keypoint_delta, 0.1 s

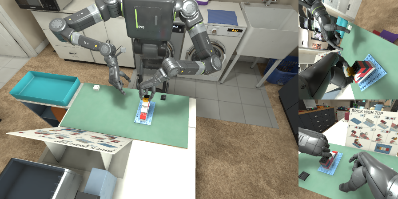R -138 654 557, 52 85 -9, -24 4 -97, 55, tips 15 -1 124, 15 94 125, 6 44 74, -10 40 66, -21 39 60. L -27 664 478, -13 86 -49, 97 1 -23, 15, tips 15 -27 124, 15 -68 125, 6 -45 63, -10 -43 56, -22 -42 51. Base. Camera 781, -1 81 58, 100 1 0

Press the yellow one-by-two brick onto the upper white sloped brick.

R500500500499500495501500504t500500500i500500500m500500500r500500500l501500499 L499502502489500504516500496t501486496i502515496m500501501r500500500l500500500
